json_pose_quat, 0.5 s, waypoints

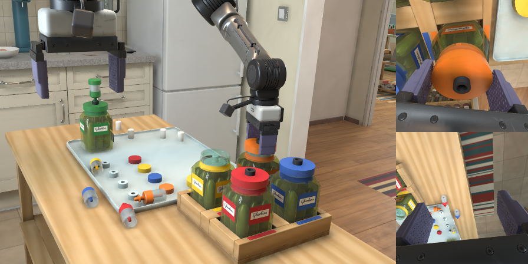R 518 10 1190, 0 0 -100, 0 -100 0, 94. L 328 494 969, 0 1 -100, -96 27 0, 77. Base. Camera 1127 -144 1330, -82 47 -32, 49 87 4
{"right": {"position": [0.518, 0.010, 1.190], "rotation": [0.000, 1.000, 0.000, 0.000], "gripper": 0.094}, "left": {"position": [0.328, 0.494, 0.969], "rotation": [0.003, -0.604, 0.797, 0.003], "gripper": 0.077}, "base": [0.000, 0.000, 0.000]}

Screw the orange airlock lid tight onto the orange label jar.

{"right": {"position": [0.518, 0.009, 1.190]}, "left": {"position": [0.328, 0.494, 0.967], "rotation": [0.004, -0.068, 0.998, 0.001], "gripper": 0.071}, "base": [-0.001, 0.000, 0.000]}
